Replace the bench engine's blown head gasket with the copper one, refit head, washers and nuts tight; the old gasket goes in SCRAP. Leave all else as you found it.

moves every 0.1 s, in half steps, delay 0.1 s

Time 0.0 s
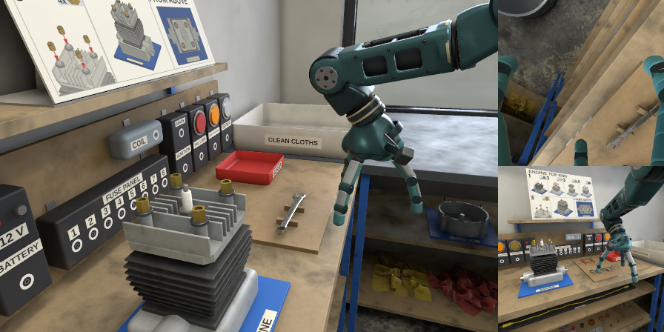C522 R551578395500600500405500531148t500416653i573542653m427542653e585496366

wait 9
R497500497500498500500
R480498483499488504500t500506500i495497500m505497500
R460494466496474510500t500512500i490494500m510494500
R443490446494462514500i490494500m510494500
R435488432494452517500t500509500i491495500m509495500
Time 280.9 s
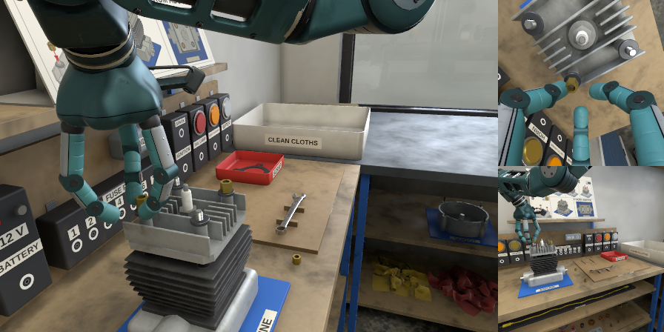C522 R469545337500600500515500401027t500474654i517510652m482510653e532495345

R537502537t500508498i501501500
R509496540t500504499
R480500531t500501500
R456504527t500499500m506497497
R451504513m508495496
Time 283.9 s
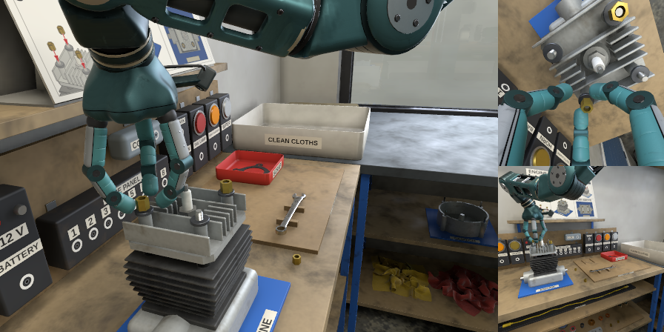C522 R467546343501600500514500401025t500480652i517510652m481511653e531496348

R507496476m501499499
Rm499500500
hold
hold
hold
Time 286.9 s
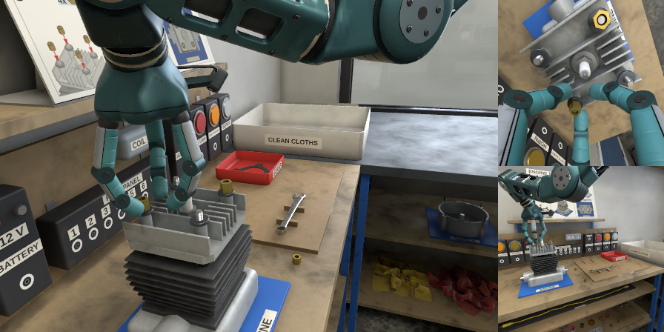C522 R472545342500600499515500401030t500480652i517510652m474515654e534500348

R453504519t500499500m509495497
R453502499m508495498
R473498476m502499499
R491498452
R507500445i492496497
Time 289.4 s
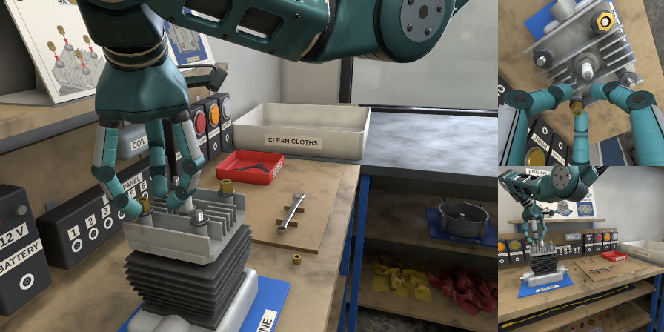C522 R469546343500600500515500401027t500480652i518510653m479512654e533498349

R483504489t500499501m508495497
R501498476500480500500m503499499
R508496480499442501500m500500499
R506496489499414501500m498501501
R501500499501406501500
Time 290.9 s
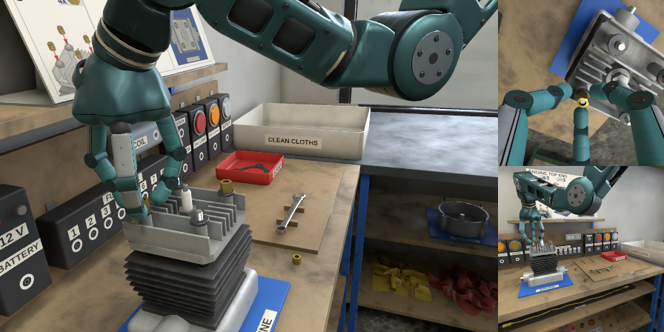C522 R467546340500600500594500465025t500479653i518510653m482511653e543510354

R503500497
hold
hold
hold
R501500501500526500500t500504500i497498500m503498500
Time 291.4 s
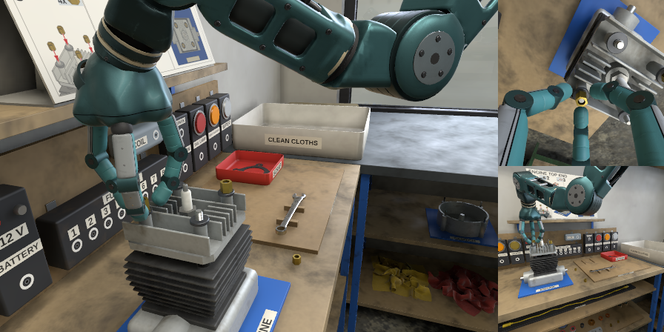C522 R468546340500600500594500465025t500479653i518510653m482511653e543511354

R501500501500548500500t500506500i495497500m505497500
R499498499500536500500
R499498499t500506500i495497500m505497500
Rt500506500i495497500m505497500
Rt500506500i495497500m505497500
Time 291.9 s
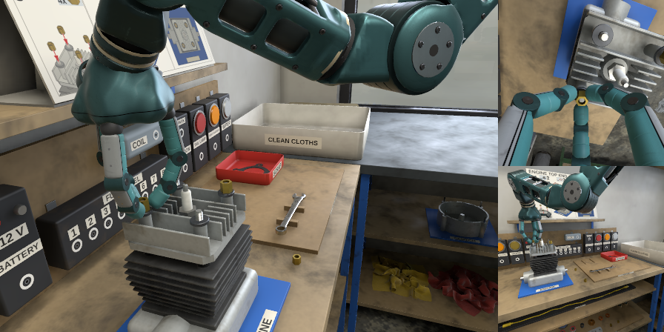C522 R468545340500600500583500444011t500488653i512507653m488507654e541508352

Rt500502499i498499499m502499499
R500502500500506500500t500511494i485492491m515491491
R500502500500532500500t500521486i473485479m527484479
R500500500500558500500t500528480i466480470m535480469
R500500500501570499500t500527481i467481471m534480470
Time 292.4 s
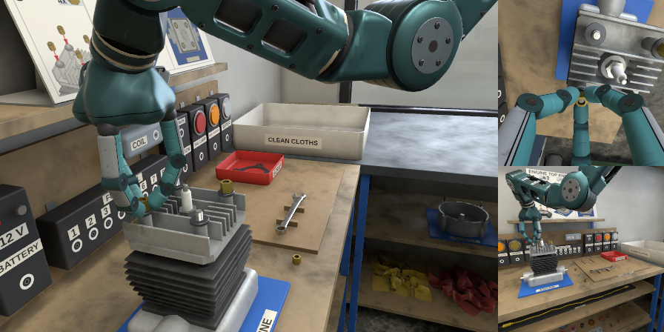C522 R468546340500600499563500423007t500490652i510506652m489506653e539506350

R500498500501572499500
R500498500500574500500
R500498500500574500500t500526482m533481471
R500498500501574499500
R500498500503568500500
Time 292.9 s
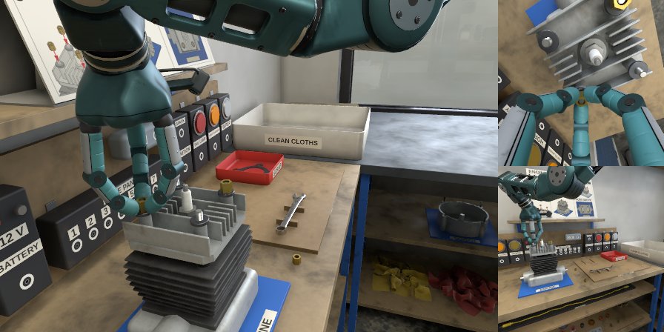C522 R468546340500600499508499400007t500489652i510506652m489506653e530494347

R500498500503544500500
hold
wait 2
Rt500514492i481489488m519489488
R500498500500500500500t500499500i499500500m501500500
Ri501500500m499500500
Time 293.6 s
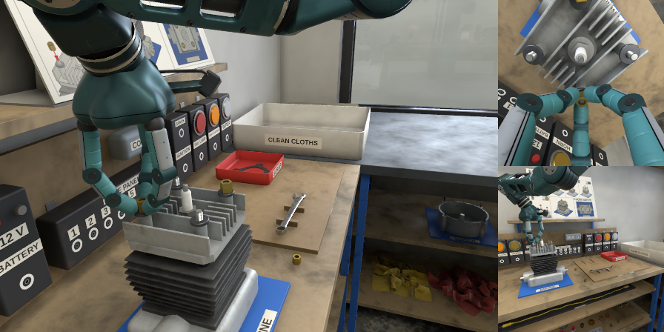C522 R468546340500600500489500401008t500489652i511506653m489506653e528489346

R500498500500496500500t500499500i501501500m499501500
R500500500500466500500t500499499i501501499m499501499
R500502500500430500500t500498499i501501499m498501499
R501500499500414500500t500494500i503502499m496502500
R501500501500412500500
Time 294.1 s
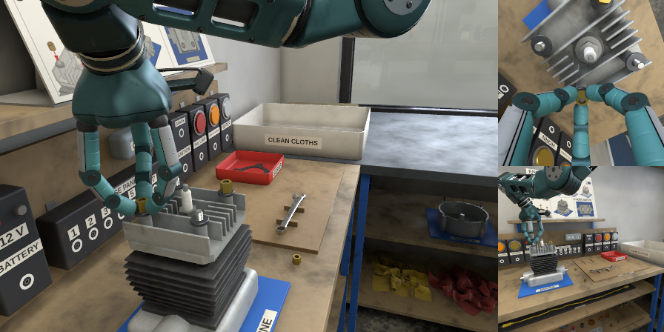C522 R468546340500600500524500403014t500486651i514508653m486508652e534499347

R501500501500412500500m498501500
R501502501500412500500
R501502501499410501500
R500500503499416501500
R500498503501448501500
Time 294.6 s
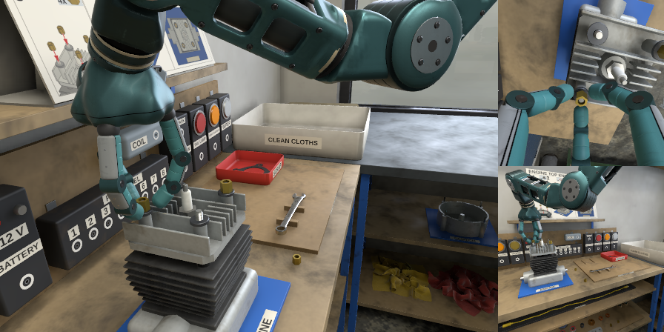C522 R468546340500600500588499453021t500481652i517510652m484509652e542510353

hold
R501502499500498500500
hold
R500500500t500502500i498499500m502499500
Rt500504500i496498500m504498500
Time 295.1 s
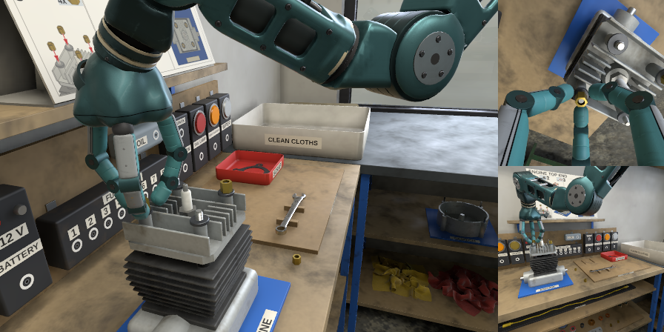C522 R468546340500600500594500467021t500481652i516509652m484509652e543511354

Rt500504500
R500500500500498500500t500504500i496498500m504497500
Rt500504500i496498500m502499500
Rt500504500i496498500m500500499
R500500500500506500500t500504500i498499500m500500499
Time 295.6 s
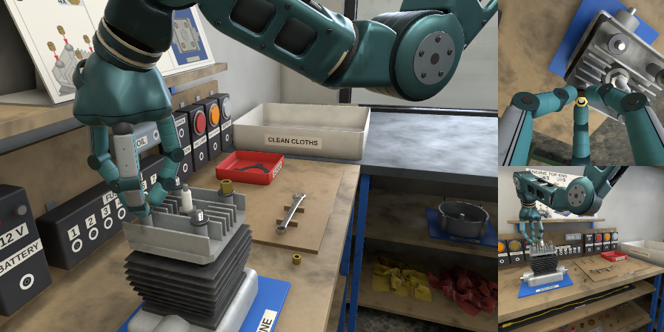C522 R468545340500600500595500467011t500487652i512507653m487507653e543511354

R500500500500528500500t500505498i493496496m508495496
R500500500500550500500t500514492i481489487m521488488
R500500500500560500500t500519488i475486481m527485482
R500500500500562500500
R500500500500562500500t500521487i473485479m528484479
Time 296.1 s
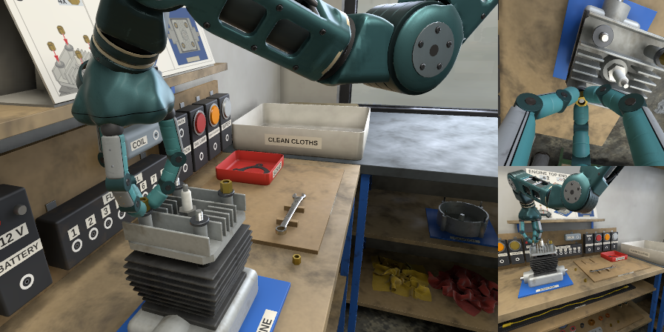C522 R468546340500600500576500436008t500489652i511506652m488507652e540506351

R501500499500558500500t500523485i470483475m532482475
R503498497500536500500t500523484i467481472m535480471
Rt500521485m536480469
Rt500520486i467482472m535480470
Ri467482472m536480470
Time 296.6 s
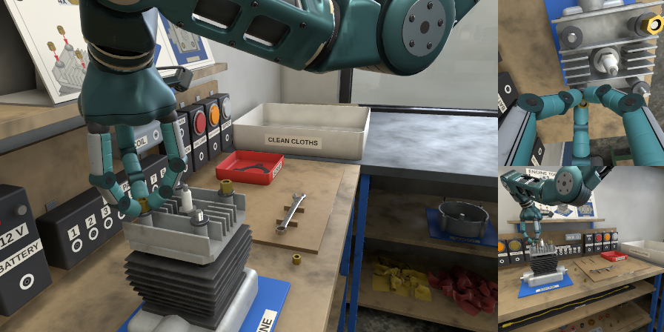C522 R468546341500600500551500414007t500492650i510506652m487508653e537503349

Rt500515490i474486480m529484479
Rt500505497i490495495m511494495
Rt500499500i501500500m499500500
Rt500499500i501501500
Rt500499500i502501500m498501500
Rt500499499i501501499
Rt500495499i504502499m495503499
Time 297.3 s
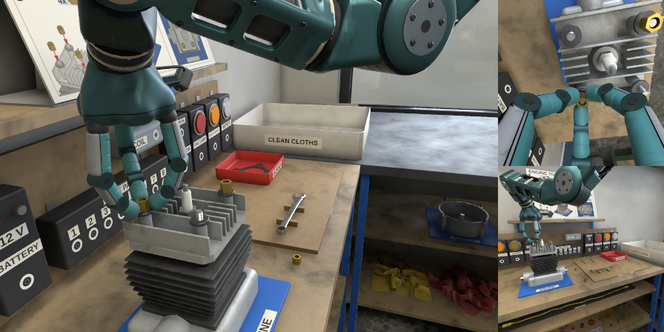C522 R468546340500600500551500414013t500488651i513508653m485509653e537503349

R500490497t500492500i506503499m496502499
R500478500t500491501i505503500
R501468513500502500500t500494502i503501501m499500500
R503464531500504500500t500498501
R509476565500506500500t500500501
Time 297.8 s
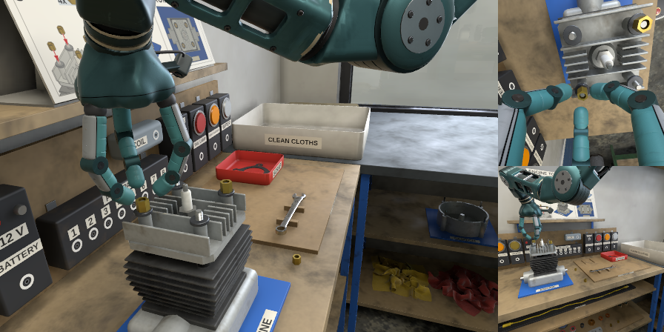C522 R468538344499600500549500413026t500479652i518511652m481511653e536502350

R513492595499510499500
R520502607500512497500
R524504609501512499500
R530512603500512500500
R531524596500514500500
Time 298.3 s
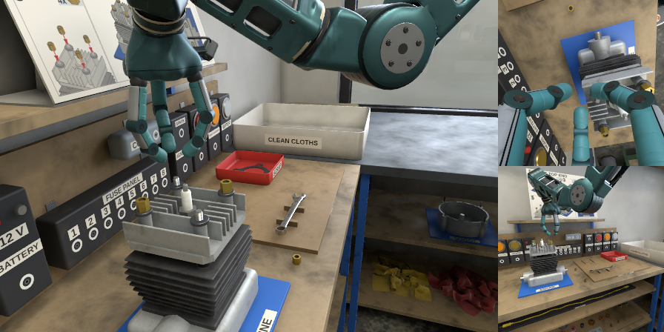C522 R475540372500600499539499408026t500479652i518511653m481511653e540510364

R533544586501512499500
R531564573503512500500
R527582558500512500500
R521594544500512500500
R514602528503514500500
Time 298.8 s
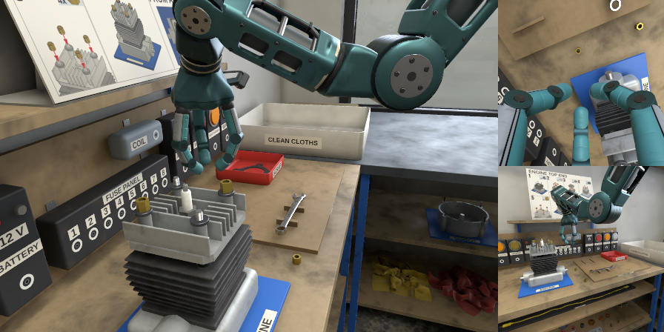C522 R482558388500600499529499404026t500479652i518511653m482511653e550519372

R509604514501514501500
R506606508500512500500
R503602506500512500500
R501584504501510501500
R501560501501506501500
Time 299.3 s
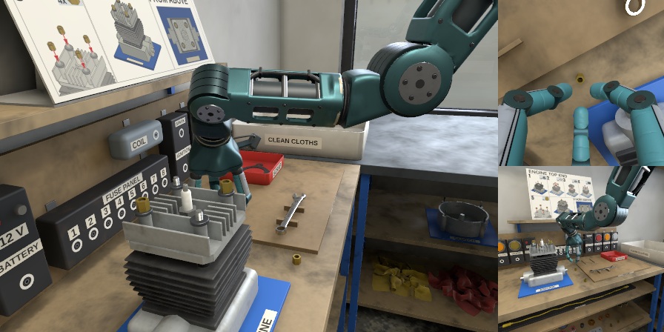C522 R484585391501600500518500402026t500479652i518511653m482511653e552520373

R500530500
R500508500
hold
hold
hold
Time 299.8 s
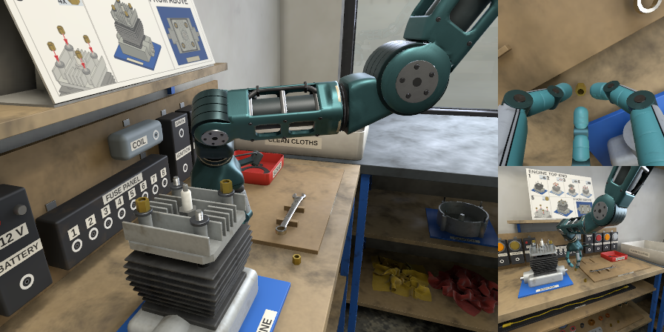C522 R484589391500600500517500401026t500479652i518511653m482511653e551519373

hold
R499498499
hold
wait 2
R499512499500498500500
R499524499500496500500
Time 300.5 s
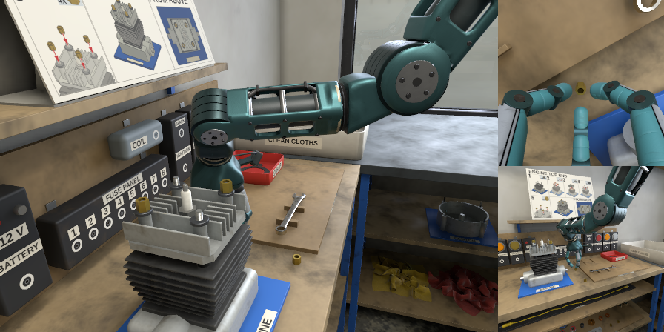C522 R483590391500600500518500402026t500479652i518511653m482511653e551519373

R500526500
R500522500
R501512501
R501504501
hold
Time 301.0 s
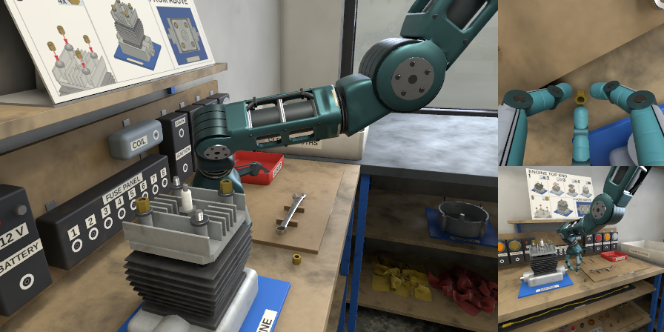C522 R483595391500600500519500402026t500479652i518511653m482511653e550518373

R500500500
Rt500503500i497498500m503498500
Rt500505500i495497500m505497500
Rt500505500
Rt500505500i495497500m505497500
Rt500505500i495497500m505497500
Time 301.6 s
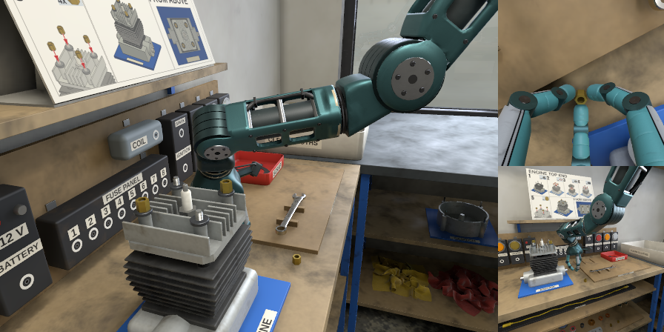C522 R483595391500600500519500402015t500485652i514508653m486508653e550518373

Rt500505500i495497500m505497500
Rt500503500i497498500m505497500
Rt500503498i495497497m505497497
Rt500506496i491495494m509495494
Rt500509495i488493492m512493492
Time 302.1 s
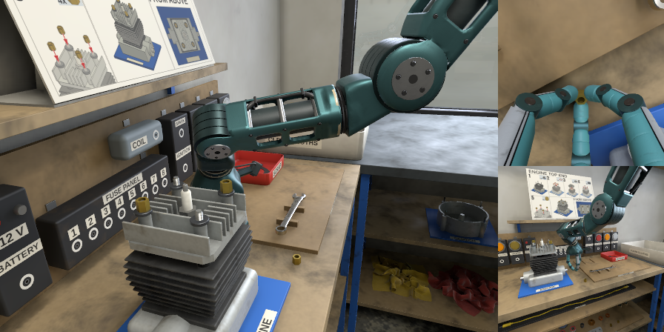C522 R483594391500600500519500402009t500487653i511506653m489506653e550518373

hold
Rm511494494
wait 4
R500498500
R500488500
R500472500500498500500
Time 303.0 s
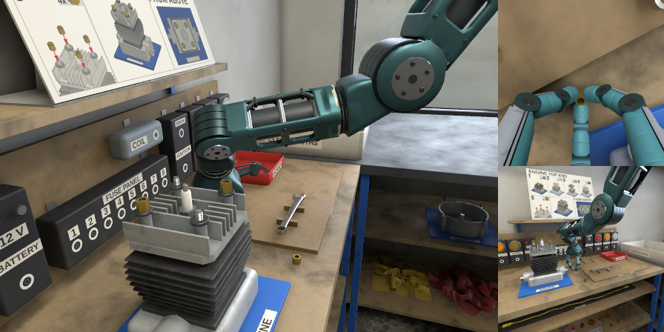C522 R483594391500600500519500402008t500488652i511506652m489506653e550519373

R500448500500488500500
R501424499500478500500
R500402497500466500500
R499390496499458499500
R496386490499454499500
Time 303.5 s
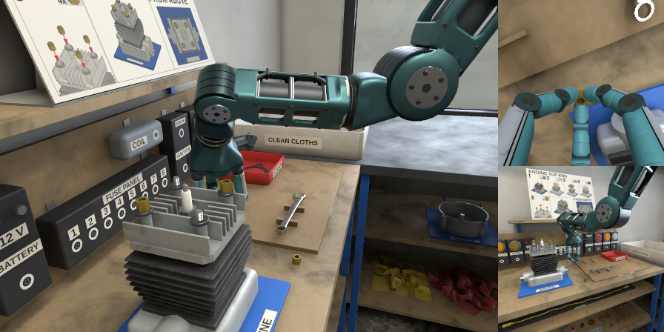C522 R483575390500600500538500407008t500488652i511506652m489506653e556522373

R491388483500452500500
R487394468500452500500
R483402452499454499500
R479416431499454499500
R476432417500454500500
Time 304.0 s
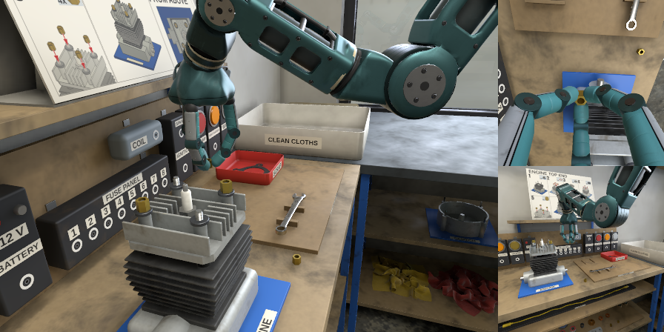C522 R480546382500600500573500432008t500488652i511506652m489506653e550519371

R476456402500454500500
R479478400500456500500
R484502419499464499500
R491516446499474499500
R496514476
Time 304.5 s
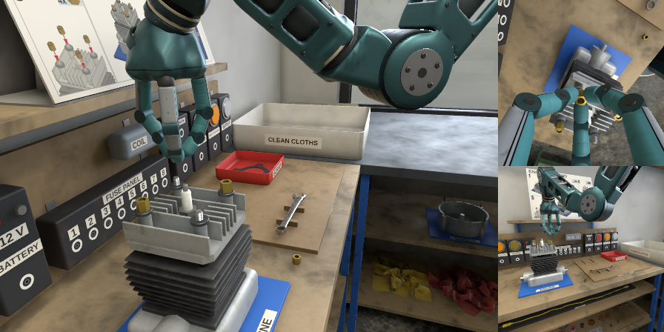C522 R474539358501600501594500465008t500488652i511506652m489506653e546515362

R500506494499496501500
Ri490493494m511493493
hold
hold
R500504500
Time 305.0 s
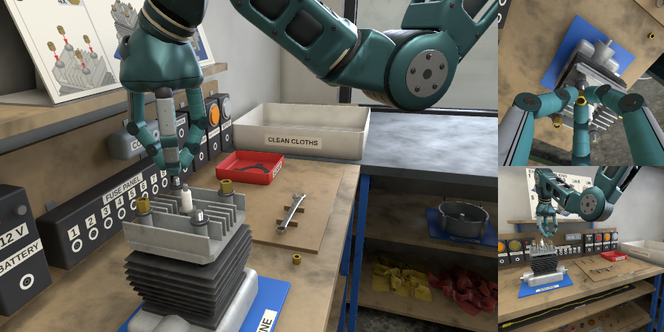C522 R474541356500600500595500469008t500488652i511506652m489506652e547515362

R500510500
R501512501
R501512501
R500512500
R500512500500504500500
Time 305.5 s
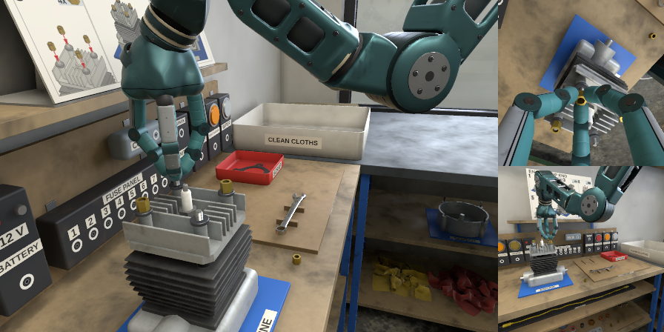C522 R474543356500600500595500469008t500488652i511506652m489506652e548516363

R500506500500530500500
R500502500500558500500
R499502499500570500500
R497502500500572500500i490493494m510493494
R499502499500572500500i490493494m510493494
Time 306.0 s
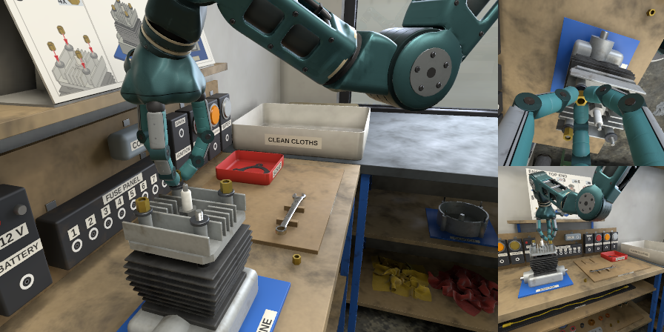C522 R474544356500600500574500432008t500488652i511506652m489506652e545513359

R497502500501568499500i490493494m510493494
R497502500501544499500i490493494m510493494
Ri490493494m510493494
Ri490493494m510493494
Ri490493494m510493494
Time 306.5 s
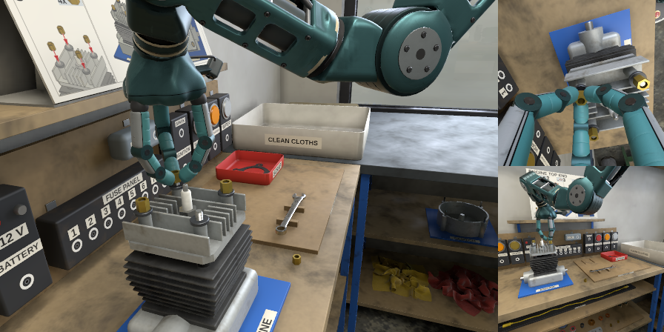C522 R474544356500600500542500409008t500488652i511506652m489506652e541510357

Rt500506497i492494496m508495496
Rt500502499i497498499m503498499
Rt500499500i501500500m499500500
Rt500499500i501501500m499501500
Rt500498500i502501500m498501500
R500502500t500498500m498501500
Rt500494500i505503499m495503500
Rt500494500m495503500
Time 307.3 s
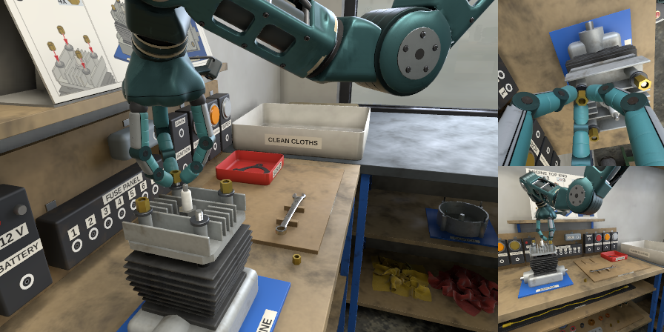C522 R474545356500600500542500409014t500485652i514508653m487508653e541510357

hold
R500498500
R503498500
R520498500
R534500500
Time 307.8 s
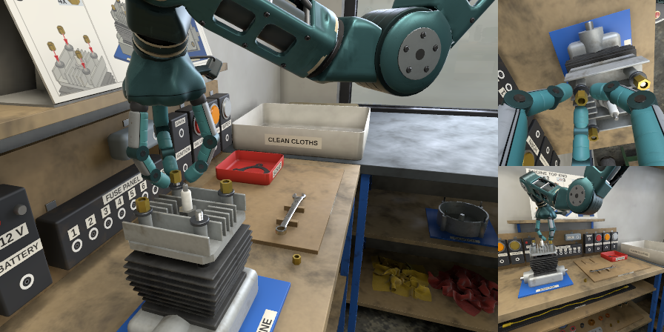C522 R475544356500600500542500409025t500479652i518510652m482510653e542511357

R520500517
R493500533500502500500
R470500527
R452502517
R455504497m507496497
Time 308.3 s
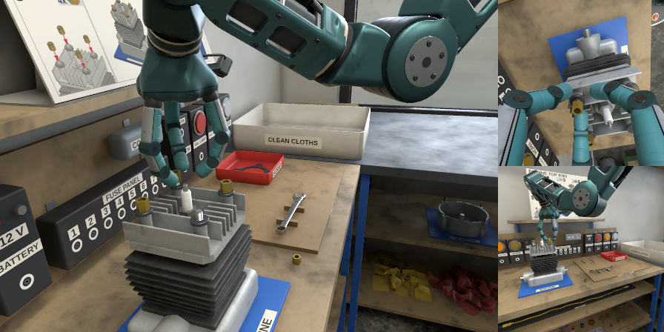C522 R475544360500600500542500409029t500479652i518510652m478513654e540510359

R469500475
R494498458m501499499
R513498448
R527500456i492495498m499501501
R538502482500500500500
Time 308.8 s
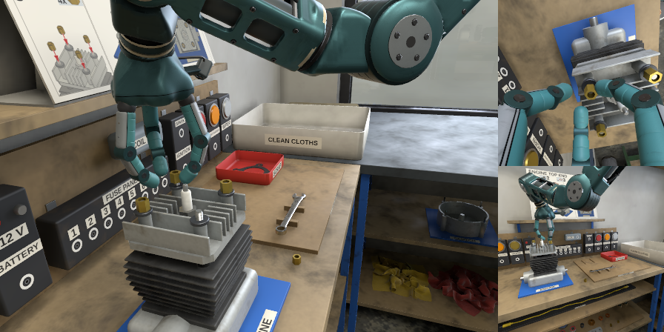C522 R472544353500600500542500409026t500479652i520512653m483510652e540508355

R537502514i498499500
R537504537
R524502547t500508498i501501500
R497496542
R472498526t500501500
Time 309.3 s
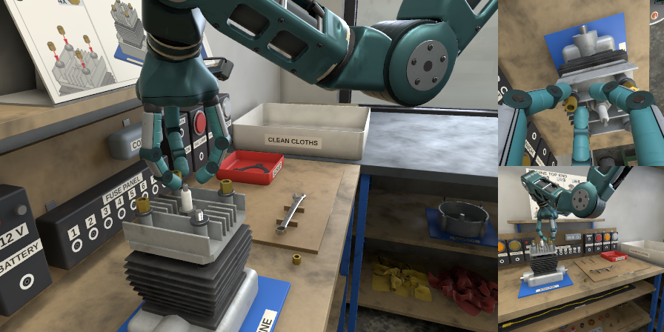C522 R478544359500600499542499409028t500480652i518510652m477514654e544512359

R451502513t500499500m506496498
R452504494m509495497
R469502477m504497498
R496498462m501500499
R514496449i495497499
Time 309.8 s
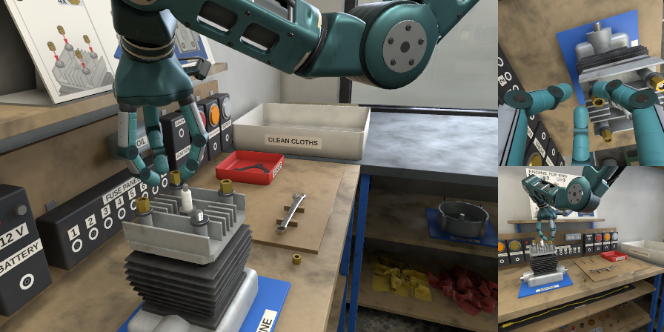C522 R470545359501600500541500409028t500479652i523513654m483510652e538507357

R527500456i493496498
R535504479
R535504513i499499500m499500501
R537504537
R526502548t500508498
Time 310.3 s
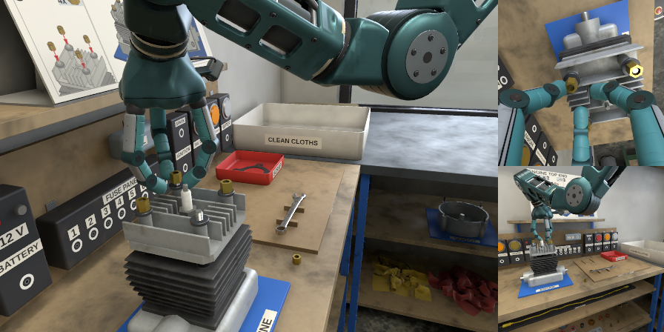C522 R476545354500600500542501409028t500474654i517510652m482510652e544512357

R499496541t500504499
R470500524t500501500
R451502513t500499500m506496497
R452504497m508495497
R467502479
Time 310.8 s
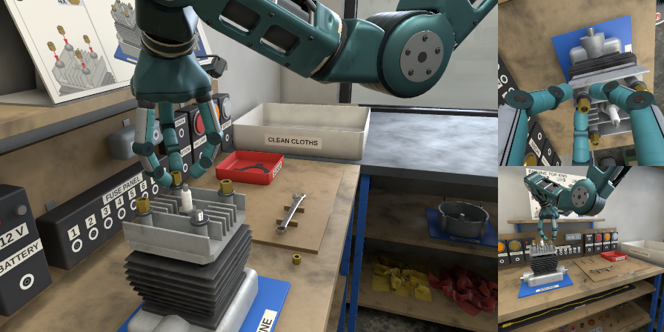C522 R471545359501600500542500409025t500480652i518510653m482511652e539508359

R494496460m501500500
R514496449
R527500453i493496497
R535504479
R534504511i499499499
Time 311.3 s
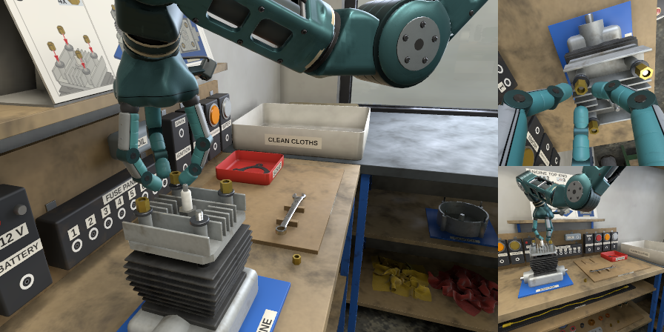C522 R474544352499600500542501409026t500477653i518510652m483510652e541509355

R537504537t500505499
R526502548t500508498
R499496541
R470498524t500501500
R451502513t500499500
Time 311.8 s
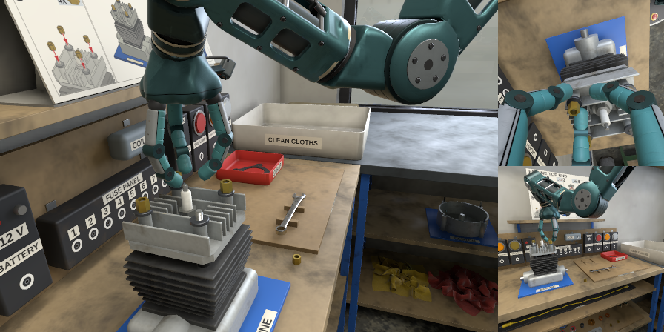C522 R478544359500600499543499410028t500481652i517510652m476514655e542511359

R450504499m508495497
R467502479
R494496460m501499500
R514496449i496498499
R527500453i493496498
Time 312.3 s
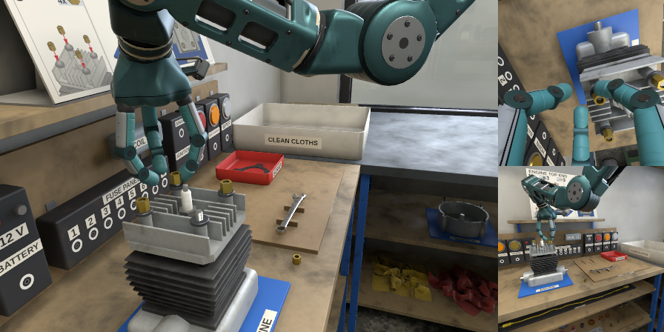C522 R471545357501600500542499409028t500479652i523514654m483510652e538507356

R537504477m499501500
R535504510i498499500
R537504537i501500500
R526502548t500508498
R499496541
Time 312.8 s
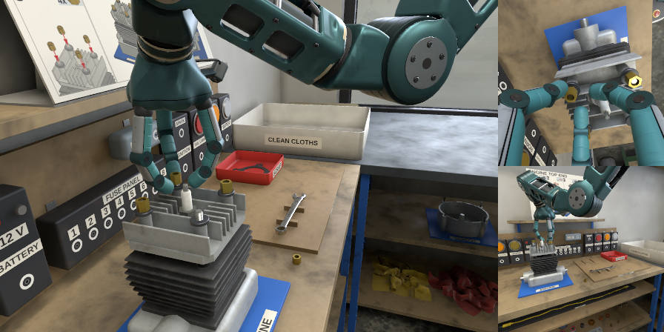C522 R478545356500600500542500409026t500478653i517510652m482510652e544513358

R470498524t500501500
R451502513t500499500m506496498
R452504497m509495497
R467502479m505497499
R494498460m501499500
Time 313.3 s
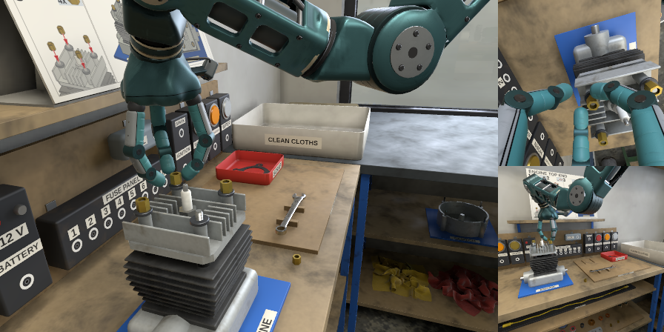C522 R470545359501600500542500409027t500479652i520512653m482510652e538507358

R514498449i495497499
R528500455i492496498m499501500
R535502479
R535502513i499499500
R537504537
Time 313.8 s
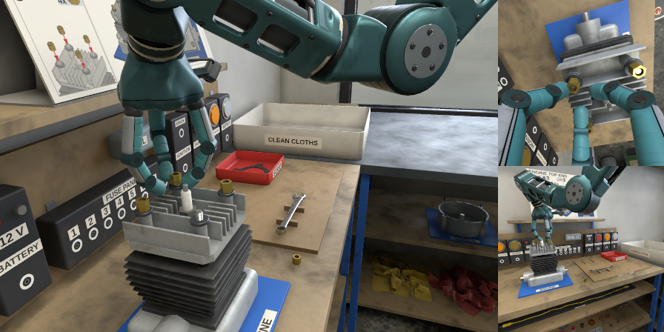C522 R474544351498600500542501409028t500473654i517510652m483510652e543511356

R524504547t500508498
R496496541
R470498524t500501500
R453502513
R472504497m508495497
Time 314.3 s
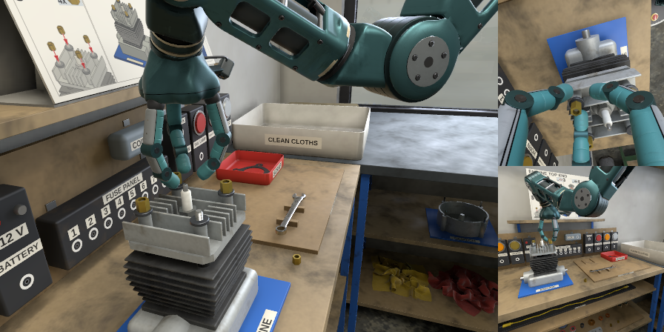C522 R475545359500600500542500409028t500480652i517510653m477513654e541510359

R501502479t500499500
R514496477m501499500
hold
Rm499501501
hold
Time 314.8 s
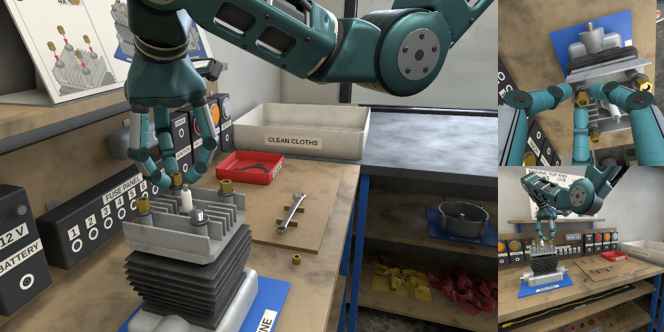C522 R475545356500600500542500409024t500479652i517510653m483510652e541510357

hold
hold
R501500501
R501500501
hold
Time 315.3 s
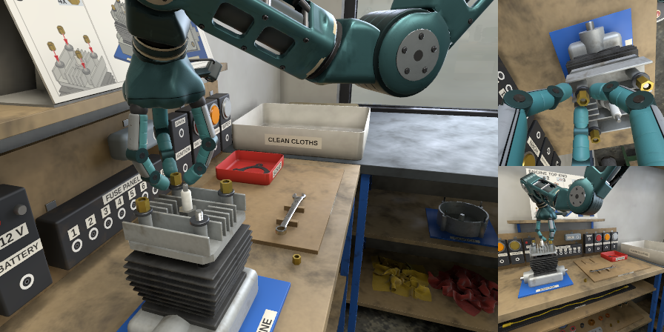C522 R474545357500600500542500409025t500479652i517510653m482510653e541510357

hold
hold
hold
R521500499
R537500500
